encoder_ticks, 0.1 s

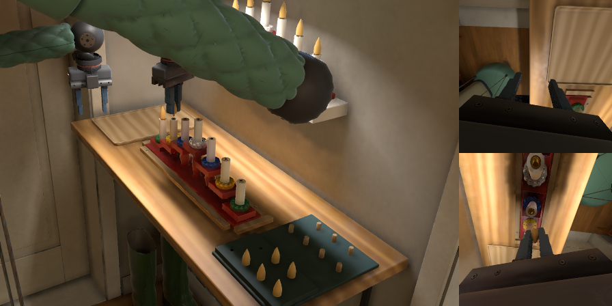R joints 58 22 -80 96 -120 90 -22, 706 53 169, 0 0 -100, -100 -5 0, 14. L joints 15 40 -30 108 42 -99 96, 645 312 105, 0 0 -100, 88 -48 0, 56. Torso joints 923. Base. Camera -169 -800 684, 71 53 -47, 62 -78 5
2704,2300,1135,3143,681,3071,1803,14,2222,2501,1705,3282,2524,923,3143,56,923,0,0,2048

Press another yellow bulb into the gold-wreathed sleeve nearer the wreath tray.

2709,2270,1133,3097,677,3059,1789,0,2222,2501,1705,3283,2524,923,3144,56,923,0,0,2048
